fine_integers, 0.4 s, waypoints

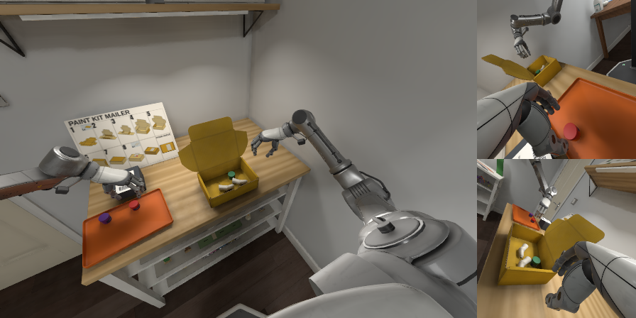R 632 -398 931, 13 21 -97, 50 83 24, 44, tips 14 21 134, 25 81 136, 7 81 135, -11 81 131. L 681 185 887, 0 0 -100, 17 99 0, 58, tips 13 -14 134, 25 -88 135, 6 -88 135, -11 -89 132. Base. Camera 132 -37 1456, 66 -32 -68, -43 -90 0
63164,-39830,93147,8227,29397,3614,4370,1369,2089,13414,2467,8092,13551,651,8068,13481,-1102,8125,13106,68138,18458,88743,-2607,-31270,-57,5819,1253,-1371,13401,2503,-8806,13527,646,-8814,13543,-1097,-8862,13152,0,0,0

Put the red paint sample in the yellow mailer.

63129,-39842,93169,8224,29395,3623,4370,1425,2092,13420,2469,8086,13554,649,8074,13477,-1099,8131,13102,67861,18539,87547,-2574,-31276,-142,5238,1353,-1771,13401,2503,-8407,13527,646,-8414,13543,-1097,-8462,13152,-7,1,0
